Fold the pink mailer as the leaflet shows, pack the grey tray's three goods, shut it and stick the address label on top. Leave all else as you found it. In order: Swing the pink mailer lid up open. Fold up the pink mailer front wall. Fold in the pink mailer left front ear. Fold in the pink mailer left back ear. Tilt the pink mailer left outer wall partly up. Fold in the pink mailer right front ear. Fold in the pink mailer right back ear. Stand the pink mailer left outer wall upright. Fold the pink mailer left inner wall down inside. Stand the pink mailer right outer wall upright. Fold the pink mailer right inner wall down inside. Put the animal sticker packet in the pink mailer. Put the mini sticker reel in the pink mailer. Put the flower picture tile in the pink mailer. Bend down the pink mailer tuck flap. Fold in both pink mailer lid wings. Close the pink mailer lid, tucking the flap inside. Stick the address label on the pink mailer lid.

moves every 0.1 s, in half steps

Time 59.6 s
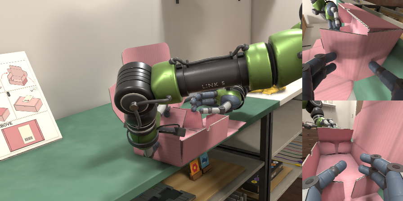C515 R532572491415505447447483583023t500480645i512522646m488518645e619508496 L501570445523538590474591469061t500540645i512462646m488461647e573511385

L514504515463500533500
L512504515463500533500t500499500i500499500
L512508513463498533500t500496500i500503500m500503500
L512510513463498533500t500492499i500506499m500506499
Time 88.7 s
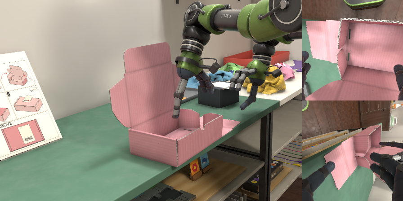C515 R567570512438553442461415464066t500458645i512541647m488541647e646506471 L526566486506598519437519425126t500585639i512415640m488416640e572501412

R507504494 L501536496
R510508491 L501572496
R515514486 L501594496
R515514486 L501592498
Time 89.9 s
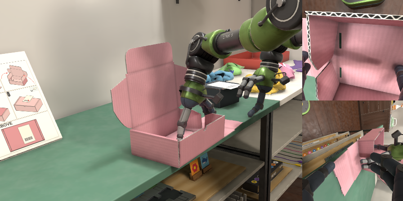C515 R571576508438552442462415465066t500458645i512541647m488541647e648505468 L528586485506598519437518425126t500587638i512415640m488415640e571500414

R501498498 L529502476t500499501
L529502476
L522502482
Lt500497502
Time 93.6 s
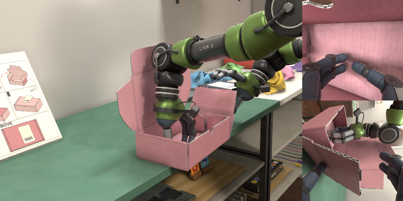C515 R546564494413507451495400495100t500441646i512558647m488558647e652505468 L517589464532591526441540430006t500507638i512483644m488483644e566502403

R492500492485504512500 L500508492526502472500t500520508
R494498493485502512500 L502506491524502473500t500524509
R497498495485502512500 L502508491521502478500t500528510
R495500495485500512500 L502510491514502484500t500531509
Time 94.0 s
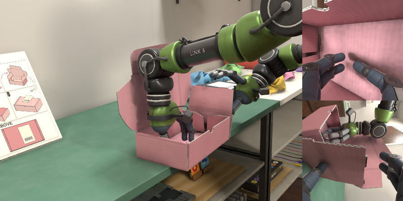C515 R545563493412497452502400503099t500442646i512558647m488558647e650505470 L516588464543582537447557437015t500510640i512478647m488478647e563502402

R495500495485500512500 L502512491t500533509
R496502493485500512500 Lt500535508
R496502493485500512500t500500501 Lt500538507
R497502495488500509500t500499500 Lt500540506
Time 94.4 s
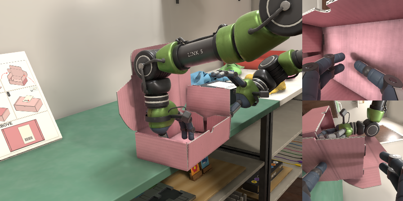C515 R545563492413487453509401511099t500441646i512558647m488558647e648506472 L516587464546580539448560439017t500512642i512477647m488478647e562502402

Lt500542506
Rt500500499 Lt500543505
R497500497 Lt500545505
hold
hold
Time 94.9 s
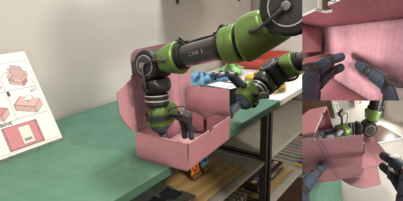C515 R545563492413484453510401513100t500441645i512558647m488558647e647506472 L517587464546580539448560439018t500513642i512477647m488478647e562502402

R495510495
R492522492502500499500t500505500i500496500m500496500
R489530490501500498500t500506500m500495500
R489532489505500495500t500509500i500492500m500492500
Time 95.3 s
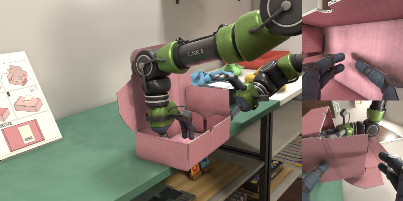C515 R545566492413485453510401513093t500445645i512555647m488555647e646506473 L517587464546580539448560439018t500513642i512477647m488478647e562502402

R486524485513500488500t500512500i500488500m500488500
R485516483526500481500t500506500i500488500m500488500
R485506481533500475500t500505500i500495500m500495500
R485498483538500471500t500503500i500495500m500495500
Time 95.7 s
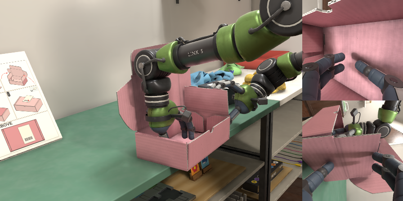C515 R543569490412498452501400502071t500456645i512544647m488544647e649506472 L517587464546580539448560439018t500513642i512477647m488478647e562502402

R485496483538500471500t500506500i500497500
R483496484540500471500t500512499i500492499m500492499
R483498484540500471500t500517498i500487499m500488499
R483498484540502471500t500498500i500497500m500499500
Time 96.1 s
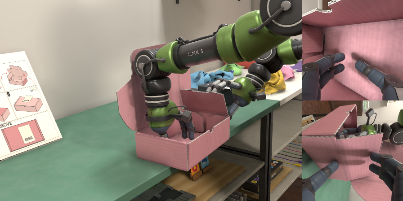C515 R541569487414522454485403481054t500467645i512539646m488536646e655505471 L517587464546580539448560439018t500513642i512477647m488478647e562502402

R485500483540502471500t500492501
R485504483540502471500t500491502i500501501m500504501
R486506485539500469500t500497500
R484508488539500469500t500501500m500499500
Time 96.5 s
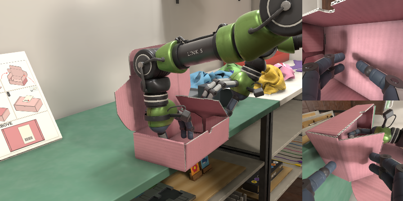C515 R540570485419545462470413461062t500460646i512539647m488538647e657505474 L516586464545580539448560439020t500515643i512477647m488478647e562502402

R485508490540502471500t500505499i500496499m500496499
R487510489542502470500t500508499i500493499m500494499
R487512489542502472500t500513498i500489499m500490499
R487514489542504472500
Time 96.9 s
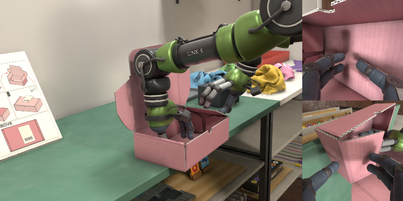C515 R538572483428565475457430443049t500468645i512537646m488533646e654505478 L516586464545580539448559439020t500515643i512477647m488478647e562502402

R487514489542504472500t500496501i500498501m500502501
R487516491542504472500t500493502i500499501m500504501
R487516491543502474500t500493502
R488518493543502474500t500499500i500497500m500501500
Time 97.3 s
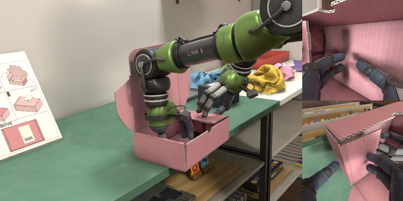C515 R537574482439579493447452430051t500466646i512534647m488533647e646506480 L516586464545580539448559439020t500515643i512477647m488478647e562502402

R490518492543502474500m500499500
R492520494543502474500i500498500m500499500
R493522496543502474500t500504499i500497499m500497499
R495524497543502474500t500506499i500496499m500496499
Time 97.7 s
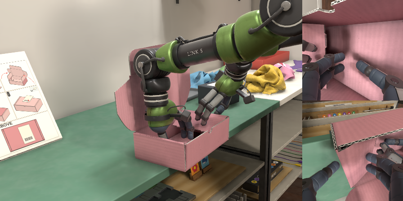C515 R536577482450586513441477422048t500467645i512533647m488532646e635506479 L516586464545580539448559439020t500515643i512477647m488478647e562502402

R496528499542502472500
R496530499542500472500
R499530502540500473500t500501500
R502526506538500473500
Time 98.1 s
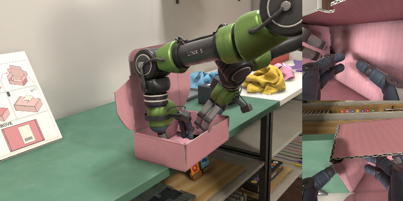C515 R536582482463587533439505421041t500472644i512531646m488529646e623505474 L516586464545580539448560439020t500515643i512477647m488478647e562502402

R505520509529506478500t500503500i500495500m500497500
R505512511519510485500
R505506511510514491500t500503500m500497500
R505504511505514495500t500502500i500496500m500497500
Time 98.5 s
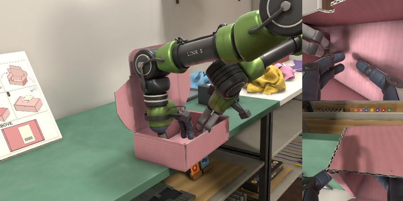C515 R537584484473585546437521425036t500475644i512529646m488526646e614503470 L516586464545580539448560439020t500515643i512477647m488478647e562502402

R505504509503512497500t500502500
Rm500498500
hold
hold
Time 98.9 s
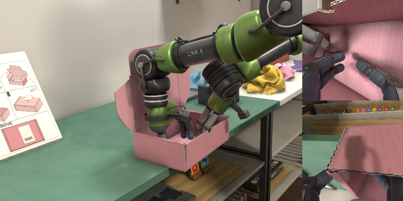C515 R538584484476584548434522428034t500477644i512530646m488526646e612502470 L516586464545580540448560439020t500515643i512477647m488478647e562502402

hold
hold
hold
hold
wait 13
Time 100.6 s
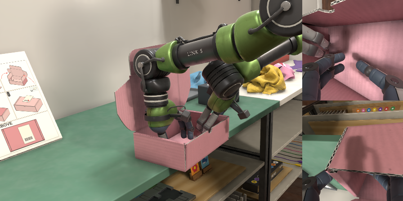C515 R538584484476584548434522428034t500477644i512530646m488526646e612502470 L516586464545580539448560439020t500515643i512477647m488478647e562502402

hold
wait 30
R500506506503502497500
R497508505508506492500
R497508505513508486500
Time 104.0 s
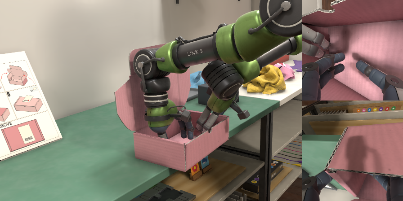C515 R538584484477584549434524429034t500477644i512530646m488526646e610501469 L516586464545580540448560439020t500515643i512477647m488478647e562502402

R497510505518510483500
R500510506510506489500
R502508508494498502500
R507506511479490516500
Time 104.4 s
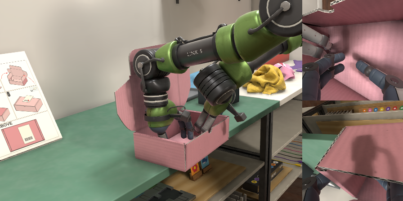C515 R537584484483582554433531432033t500477644i512529646m488525646e603498467 L516586464545580540448560439020t500515642i512477647m488478647e562502402

R509506512471486522500
R509504512468482527500
R509504510466482528500
R508502508467482530500
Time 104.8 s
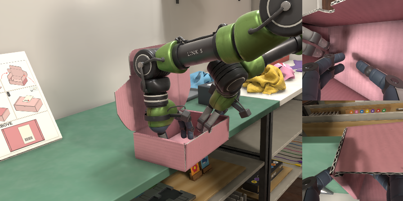C515 R538585485468587537436509423034t500477644i512530646m488526646e620504474 L516586464545580539448560439020t500515643i512477647m488478647e562502402

R508502506467482530500
R505500505471484524500t500501500i500493499m500497499
R505498503481490515500t500503499i500491499m500494499
Rt500504499i500491498m500493499
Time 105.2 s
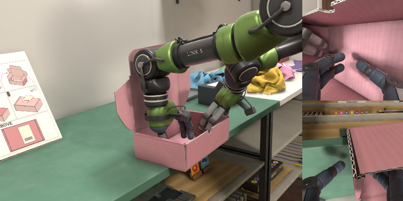C515 R538585485454586520443489418033t500478644i512529647m488526646e633506478 L516586464545580539448560439020t500515643i512477647m488478647e562502402

Rt500505499i500490498m500493499
R501500502t500505499i500489498m500492498
Rt500505499i500488498m500491498
Rt500505499i500488498m500490498
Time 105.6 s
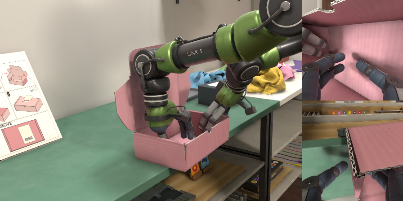C515 R538585485452586519444487418024t500483643i512527647m488524646e634506478 L516586464545580539448560439020t500515643i512477647m488478647e562502402

Rt500505499i500487497m500490498
Rt500505498i500486496m500489497
Rt500505498i500485496m500488497
R501500504505504495500t500505498m500487496
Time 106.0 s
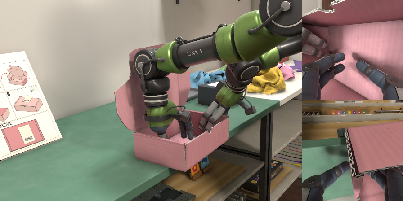C515 R538585485452586519444487418019t500487642i512525647m488522646e634506478 L516586464545580539448560439020t500515643i512477647m488478647e562502402

R501500502515508488500t500505498i500484495
R498500501523512479500t500506498i500484495m500487496
R496502499529516476500i500483495m500486496
R496502499530516473500t500508497
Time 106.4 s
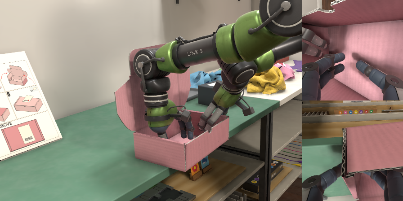C515 R538584484461587529439499421019t500486643i512524646m488521646e626505476 L516586464545580539448560439020t500515643i512477647m488478647e562502402

R496504499530516473500t500510495m500487496
R496504499530518473500t500512494i500484496
R494506502530518473500t500514493
R494506502532518473500t500516492
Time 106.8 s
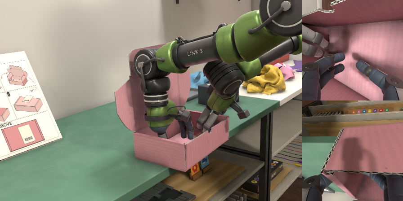C515 R537584483475586545434519428020t500483644i512522645m488518645e612502470 L516586464545580540448560439020t500515643i512477647m488478647e562502402

R495508503532516473500t500519491
R497506503527514476500
Rt500521490
Rt500522489i500489498m500492499
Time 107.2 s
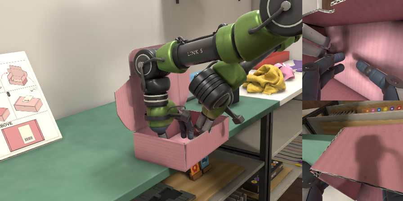C515 R537585484489580559432537437012t500485643i512515644m488513643e594493463 L516586464545580539448560439020t500515643i512477647m488478647e562502402

hold
Rt500520489i500491498m500492498
R495498497t500519490m500491498
hold
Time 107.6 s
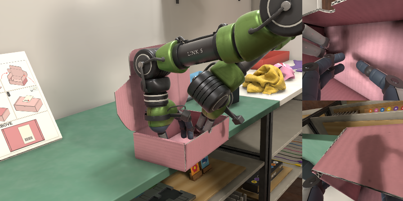C515 R537585485491580560432539438007t500488642i512513644m488512644e592492462 L516586464545580539448559439021t500515643i512477647m488478647e562502402

hold
hold
R495500497491496506500
R495500497483492513500
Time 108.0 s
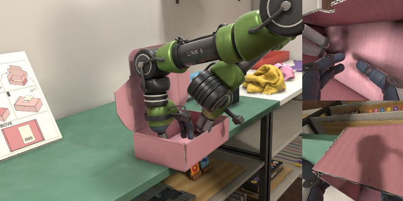C515 R537585485490580559432538437007t500488642i512513645m488512644e593492463 L516586464545580539448559439020t500515643i512477647m488478647e562502402

R498498499477488521500
R500498500470484527500
R500498500467482530500
R500498500465480532500
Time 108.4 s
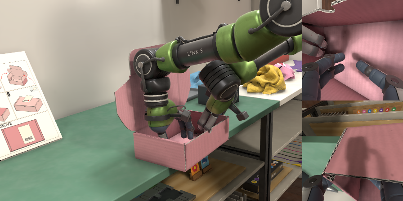C515 R538585485476586546434520428005t500490641i512513645m488512645e612502470 L516586464545580539448559439021t500515643i512477647m488478647e562502402

R500498500463480533500
R499498498463480533500m500490496
R499498498465482530500i500492497
R497498497475488523500m500489495
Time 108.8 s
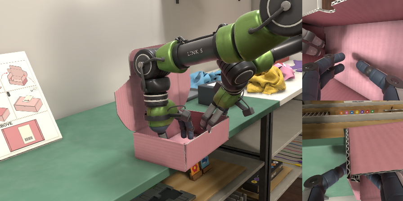C515 R538585485458587525440494420004t500492640i512513645m488513646e629506477 L516586464545580539448559439021t500515643i512477647m488478647e562502402

Rt500515492m500488495
Rt500514493i500491497
hold
hold
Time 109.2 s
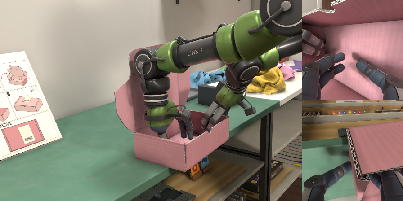C515 R538585485453586519443487419003t500492640i512513646m488513646e633506478 L516586464545580539448559439021t500515643i512477647m488478647e562502402

Rm500487494 L507478496t500545503i500496500m500496500
L508434500
Rt500515493i500489496m500485494 L507402502
R499496496500500500500m500483493 L506394509501498498500t500510501i500505500m500505500
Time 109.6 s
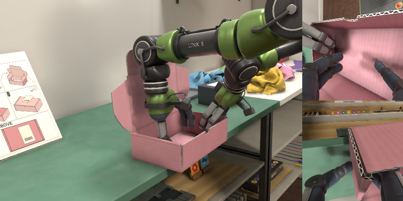C515 R537585484452586519443486419003t500494640i512514646m488514646e633507478 L516577464546580539448559438063t500555647i512474647m488474647e565503400

L515414531517498495500t500505498i500505500m500505500
Rt500509497i500491497m500487495 L525444553535496491500t500500499i500505500m500505500
Rt500507497i500492497m500488495 L535470576553496488500t500500499i500505500m500505500
L538480589562494485500i500505500m500505500
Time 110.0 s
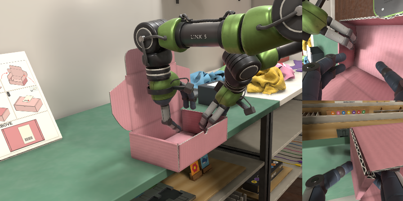C515 R537585484452586519443486419004t500494640i512514647m488514646e633506478 L520567473548569554452572449054t500552646i512481647m488481647e567504398

L541482599569492486500t500496500i500505500m500505500
L541480599569492486500t500496500i500505500m500505500
L530484573551492490500t500496500i500505500m500505500
R502500499 Lt500496500i500505500m500505500
